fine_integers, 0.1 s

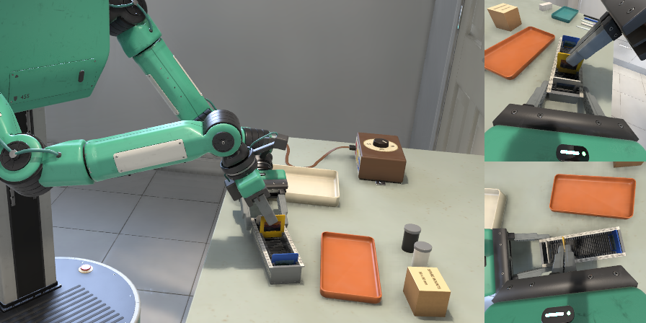R 754 91 72, 31 40 -86, 79 -61 0, 1. L 717 127 31, 68 -53 -51, -61 -79 -1, 66. Camera 1412 -768 649, -60 70 -39, 74 67 6
75374,9104,7168,-25362,-12516,-6883,75,71741,12693,3073,23482,-8098,13419,6609

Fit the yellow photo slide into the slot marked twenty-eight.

75583,8983,9248,-25346,-12519,-6882,0,71743,12678,3066,23471,-8095,13407,5613
